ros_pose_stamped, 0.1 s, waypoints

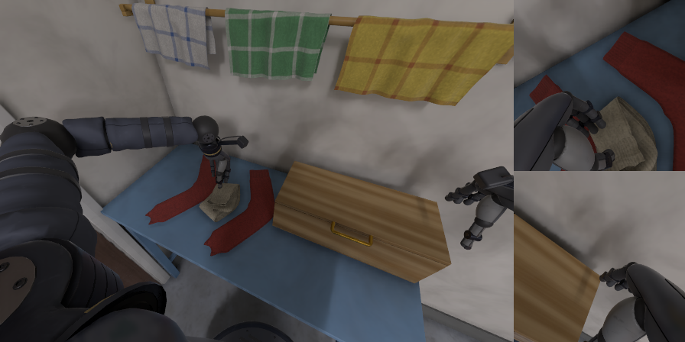R 500 -260 233, 0 0 -100, 100 0 0, 96, tips 15 -12 123, 21 106 124, 4 106 125, -13 107 122, -28 104 102. L 485 336 80, -41 -11 -91, -88 -23 42, 30, tips 15 -24 124, 21 -70 125, 4 -69 125, -12 -70 122, -28 -72 109. Base. Head 25 45. Camera 124 34 590, 64 30 -71, 42 -91 0
right_pose: {position: {x: 0.4996, y: -0.2596, z: 0.2326}, orientation: {x: -0.707, y: -0.707, z: 0.000, w: 0.000}}
right_gripper: {position: 0.0960}
right_thumb: {thumb_x: 0.0149, thumb_y: -0.0120, thumb_z: 0.1231}
right_index: {index_x: 0.0211, index_y: 0.1056, index_z: 0.1242}
right_middle: {middle_x: 0.0039, middle_y: 0.1063, middle_z: 0.1253}
right_ring: {ring_x: -0.0125, ring_y: 0.1067, ring_z: 0.1216}
right_little: {little_x: -0.0282, little_y: 0.1044, little_z: 0.1022}
left_pose: {position: {x: 0.4852, y: 0.3362, z: 0.0797}, orientation: {x: 0.772, y: -0.598, z: -0.133, w: 0.171}}
left_gripper: {position: 0.0303}
left_thumb: {thumb_x: 0.0153, thumb_y: -0.0242, thumb_z: 0.1243}
left_index: {index_x: 0.0209, index_y: -0.0696, index_z: 0.1251}
left_middle: {middle_x: 0.0043, middle_y: -0.0694, middle_z: 0.1251}
left_ring: {ring_x: -0.0121, ring_y: -0.0696, ring_z: 0.1220}
left_little: {little_x: -0.0276, little_y: -0.0718, little_z: 0.1094}
base: {forward: 0.0000, left: 0.0000, turn_left: 0.000}
head: {pan: 0.435, tilt: 0.787}

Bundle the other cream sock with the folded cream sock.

right_pose: {position: {x: 0.4995, y: -0.2595, z: 0.2327}, orientation: {x: -0.707, y: -0.707, z: 0.000, w: 0.000}}
left_pose: {position: {x: 0.4847, y: 0.3363, z: 0.0799}, orientation: {x: 0.772, y: -0.598, z: -0.132, w: 0.170}}
left_gripper: {position: 0.0313}
left_thumb: {thumb_x: 0.0152, thumb_y: -0.0217, thumb_z: 0.1243}
left_index: {index_x: 0.0210, index_y: -0.0720, index_z: 0.1251}
left_middle: {middle_x: 0.0043, middle_y: -0.0719, middle_z: 0.1250}
left_ring: {ring_x: -0.0120, ring_y: -0.0721, ring_z: 0.1221}
left_little: {little_x: -0.0276, little_y: -0.0743, little_z: 0.1094}
head: {pan: 0.445, tilt: 0.783}
